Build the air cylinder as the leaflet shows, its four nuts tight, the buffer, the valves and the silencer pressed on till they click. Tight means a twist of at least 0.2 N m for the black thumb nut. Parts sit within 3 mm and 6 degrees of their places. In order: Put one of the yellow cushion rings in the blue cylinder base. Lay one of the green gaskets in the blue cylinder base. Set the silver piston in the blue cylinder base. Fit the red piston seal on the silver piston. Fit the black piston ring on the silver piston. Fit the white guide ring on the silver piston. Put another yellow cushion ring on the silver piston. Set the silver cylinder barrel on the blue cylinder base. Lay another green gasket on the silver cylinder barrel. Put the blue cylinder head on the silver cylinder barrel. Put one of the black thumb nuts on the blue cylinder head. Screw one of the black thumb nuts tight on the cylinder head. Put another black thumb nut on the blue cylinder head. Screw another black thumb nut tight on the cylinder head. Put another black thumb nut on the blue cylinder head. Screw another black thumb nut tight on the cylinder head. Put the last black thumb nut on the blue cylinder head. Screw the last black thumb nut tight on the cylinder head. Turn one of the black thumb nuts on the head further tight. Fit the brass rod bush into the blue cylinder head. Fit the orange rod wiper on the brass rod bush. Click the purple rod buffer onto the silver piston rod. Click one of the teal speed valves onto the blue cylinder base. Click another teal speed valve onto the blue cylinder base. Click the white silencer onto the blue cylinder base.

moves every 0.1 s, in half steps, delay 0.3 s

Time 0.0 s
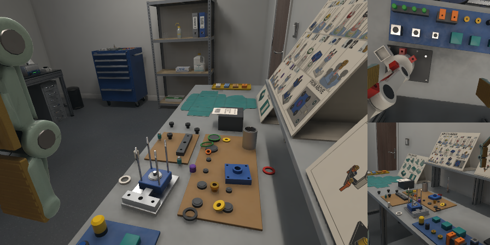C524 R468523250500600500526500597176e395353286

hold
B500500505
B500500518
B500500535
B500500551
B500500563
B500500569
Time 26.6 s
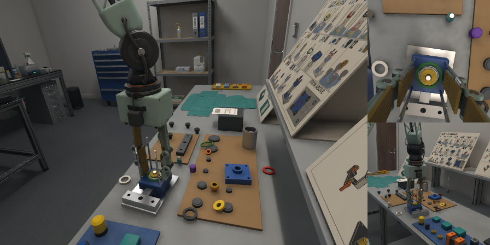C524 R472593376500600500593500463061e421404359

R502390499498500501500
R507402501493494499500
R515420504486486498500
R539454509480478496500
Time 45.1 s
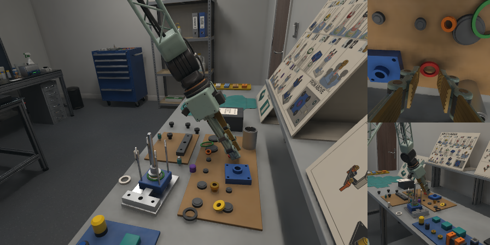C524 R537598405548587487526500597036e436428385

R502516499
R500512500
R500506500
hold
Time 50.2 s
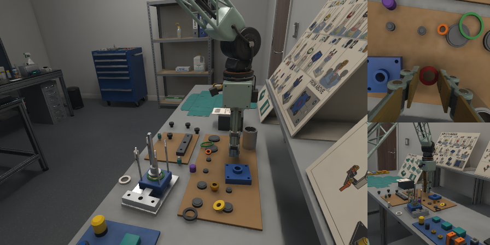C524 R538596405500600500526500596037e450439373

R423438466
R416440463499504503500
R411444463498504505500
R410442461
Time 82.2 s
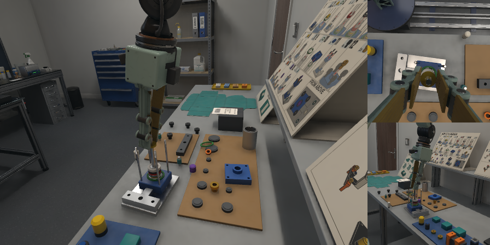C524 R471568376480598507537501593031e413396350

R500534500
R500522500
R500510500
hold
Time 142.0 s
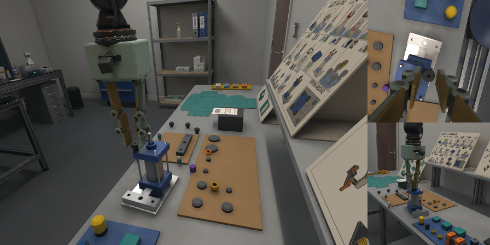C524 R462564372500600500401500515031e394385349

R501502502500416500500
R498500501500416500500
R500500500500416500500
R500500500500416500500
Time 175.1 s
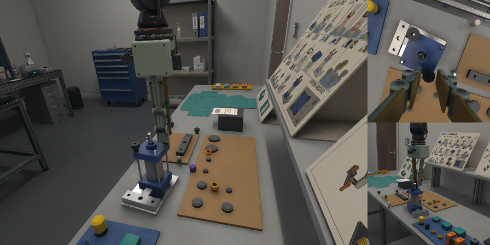C524 R481564380500600500500500600031e406392354

R500500500500416500500
R500500500500418500500
R500500500500418500500
R500500500500416500500
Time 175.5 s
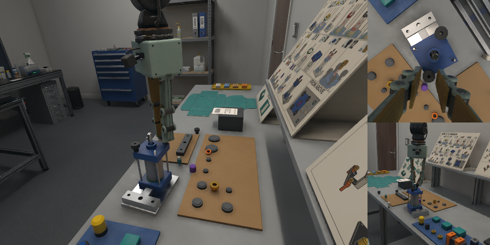C524 R481564380500600500442500582031e406392354

R500500500500416500500
R500500500500416500500
R500500500500416500500
R500500500500416500500
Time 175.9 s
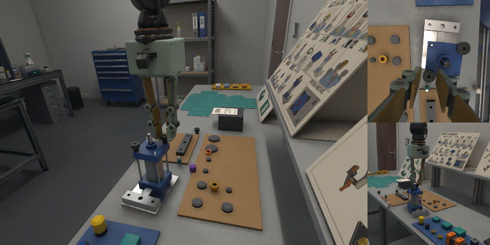C524 R481564380500600500406500534031e406392354

R500500500500416500500
R500500500500416500500
R500500500500416500500
R500500500500416500500
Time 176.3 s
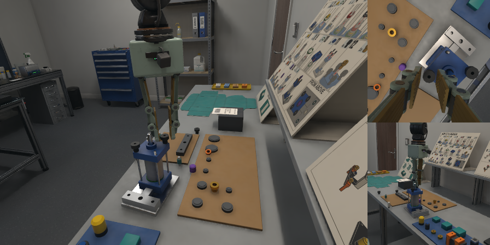C524 R481564380500600500404500473031e406392354

R500500500500416500500
R500500500500416500500
R500500500502416499500
R500500500502416499500
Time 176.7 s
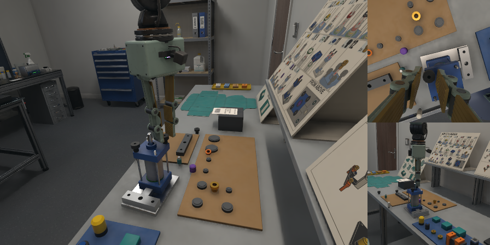C524 R481564380500600500437500422031e406392354

R499500498500418500500
R500500500500438500500
R500500500500470500500
hold
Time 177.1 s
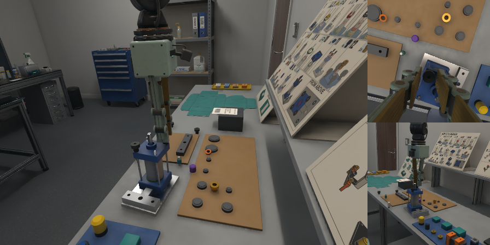C524 R481564380500600500493500400031e406392354

R500500500500500500483
hold
hold
hold
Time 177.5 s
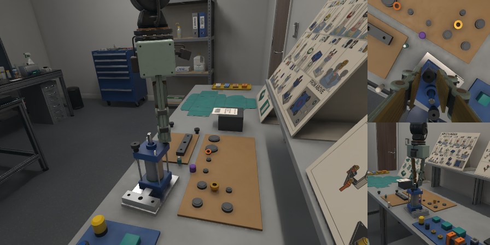C524 R481564380500600500514500401031e406392354

R500500500500502500500
R500500500500522500500
R500500500500554500500
R500500500500578500500
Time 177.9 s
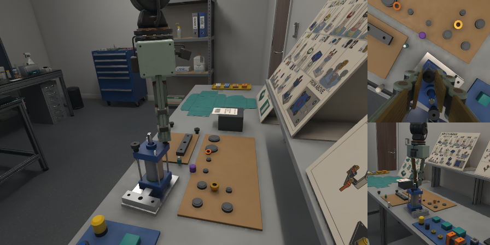C524 R481564380500600500514500401024e406392354

R500500500500584500500
R500500500500584500500
R500500500500584500500
R500500500500584500500
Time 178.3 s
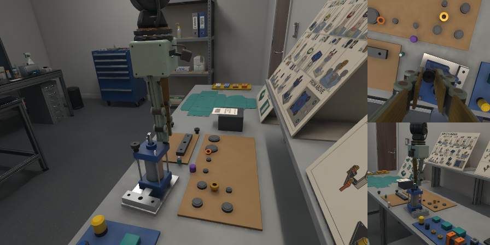C524 R481564380500600500481500402024e406392354

R500500500500584500500
R500498500500584500500
R500498500500584500500
R500498500500584500500
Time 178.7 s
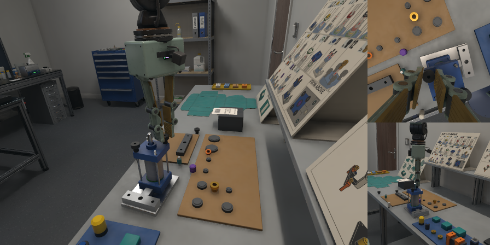C524 R481564380500600500428500431024e406392354

R500498500500584500500
R500498500500584500500
R500498500500584500500
R500498500500584500500
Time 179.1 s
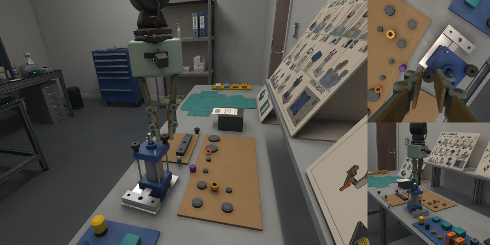C524 R481564380500600500400500493024e406392354

R500498500502584499500
R500498500502584499500
R500498500500584500500
R502498499500584500500
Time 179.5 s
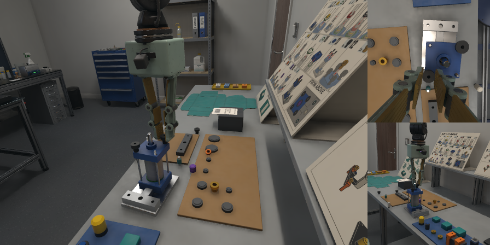C524 R481564380500600500414500552024e406392354

R502498499500584500500
R500498500500584500500
R500498500500584500500
R502498499502584499500
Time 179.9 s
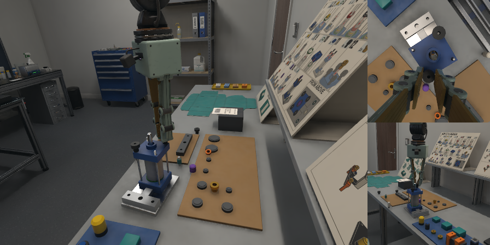C524 R481564380500600500460500591024e406392354

R502498499502584499500
R502498499500584500500
R500498500500584500500
R500498500500586500500
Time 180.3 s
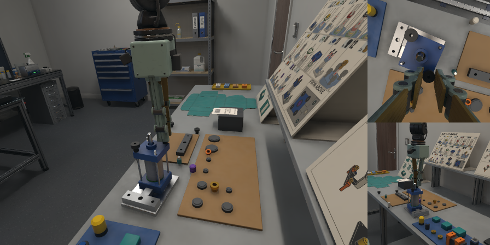C524 R481564380500600500520500598024e406392354

R502498499500586500500
R502498499500584500500
R502498499500582500500
R500498500500584500500
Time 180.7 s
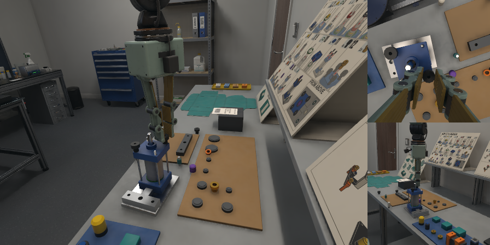C524 R481564380500600500573500568024e406392354

R500498500500584500500
R500498500500584500500
R502498499500584500500
R500498500500584500500
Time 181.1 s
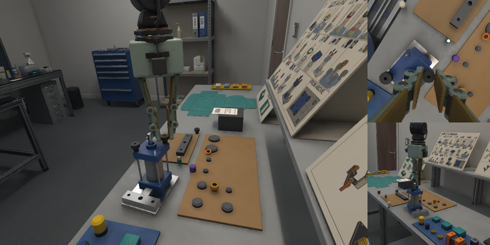C524 R481564380500600500599500514024e406392354

R500498500500584500500
R500498500500584500500
R500498500500584500500
R500498500500574500500
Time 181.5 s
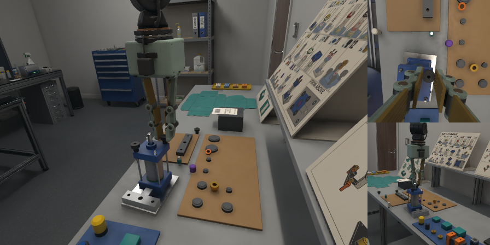C524 R481564380500600500589500454024e406392354

R500498500500544500500
hold
hold
hold
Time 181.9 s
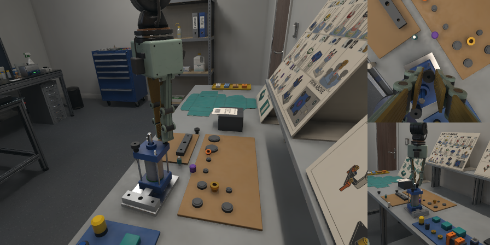C524 R481564380500600500555500417024e406392354

hold
hold
R500496500
hold
hold
R500496500500500500515
R500496500500500500507
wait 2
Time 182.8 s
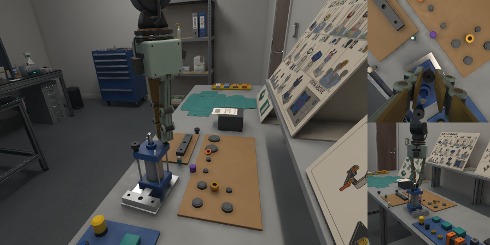C524 R481564380500600500550500413024e406392354

R500500500500490500500
R500500500500460500500
R500500500500430500500
R500500500500418500500
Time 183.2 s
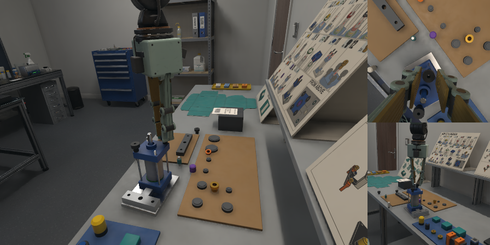C524 R481564380500600500550500414031e406392354

R500500500500416500500
R500500500500416500500
R500500500500414500500
R500500500500416500500
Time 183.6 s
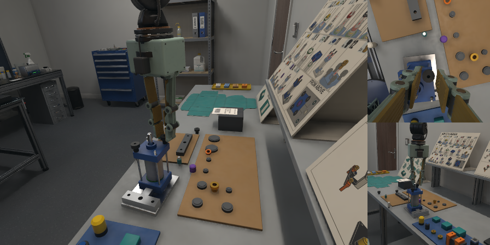C524 R481564380500600500581500441031e406392354

R500500500500416500500
R500500500500416500500
R500500500500416500500
R500500500500416500500
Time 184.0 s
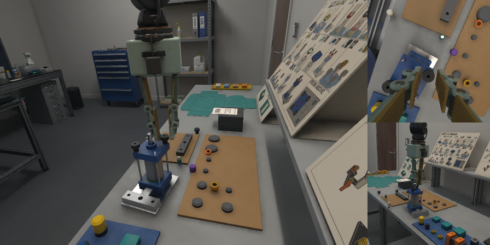C524 R481564380500600500600500499031e406392354

R500500500500416500500
R500500500500416500500
R500500500500416500500
R500500500500416500500
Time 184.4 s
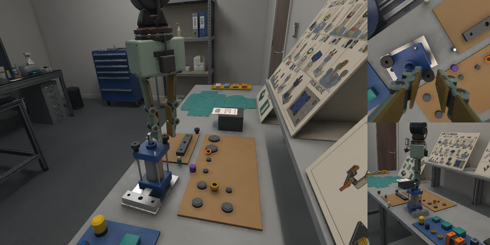C524 R481564380500600500582500557031e406392354

R500500500500416500500
R500500500500416500500
R500500500500416500500
R500500500500416500500
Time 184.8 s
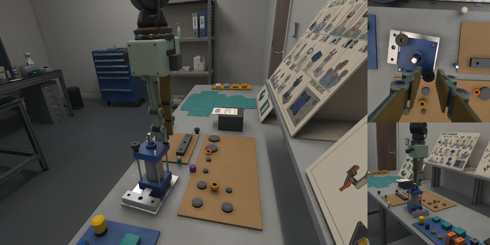C524 R481564380500600500527500596031e406392354

R500500500500416500500
R500500500500416500500
R500500500500416500500
R500500500500416500500
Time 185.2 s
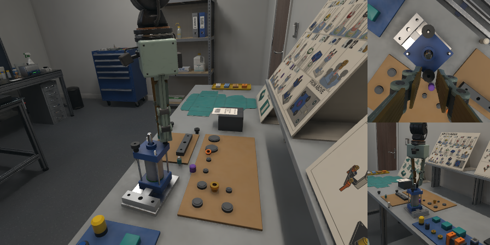C524 R481564380500600500467500594031e406392354

R500500500500416500500
R500500500500416500500
R499500498500416500500
R499500498500416500500
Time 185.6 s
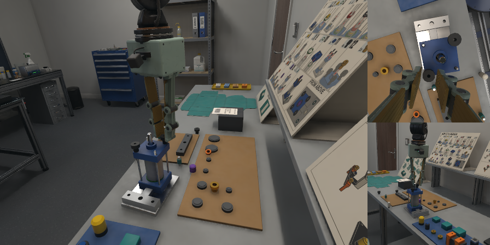C524 R481564380500600500419500558031e406392354

R500500500500416500500
R500500500499416498500
R500500500499416498500
R500500500500416500500
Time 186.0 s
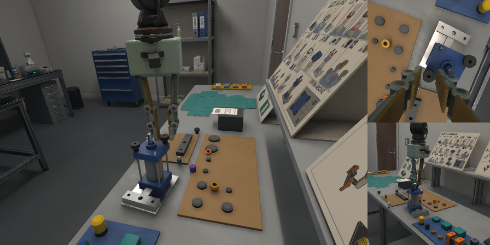C524 R481564380500600500400500500031e406392354

R501500502500418500500
R500500500500418500500
R500498500500416500500
R502500499500416500500
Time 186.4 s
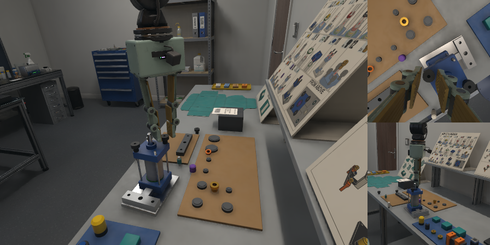C524 R481564380500600500418500443031e406392354

R500500500500416500500
R498500501500416500500
R500500500500418500500
R500500500500444500500
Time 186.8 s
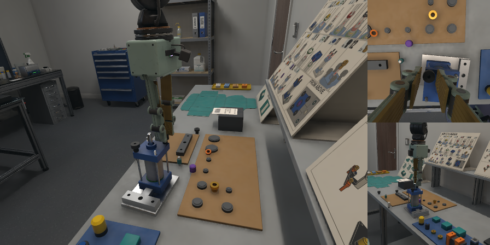C524 R481564380500600500466500406031e406392354

R500500500500476500500
R500500500
R500500500500500500484
hold
